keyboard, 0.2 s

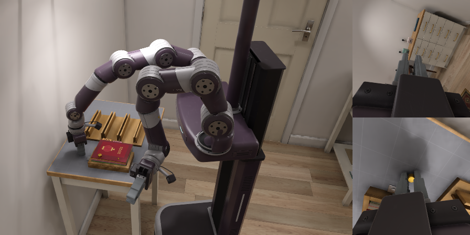R -368 1005 1032, 0 100 0, -44 0 90, 15. L -95 809 636, -34 7 -94, -10 99 11, 14. Base. Camera 1018, 3 61 79, 100 -5 0

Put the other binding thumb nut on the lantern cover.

R> r2 s1 x14
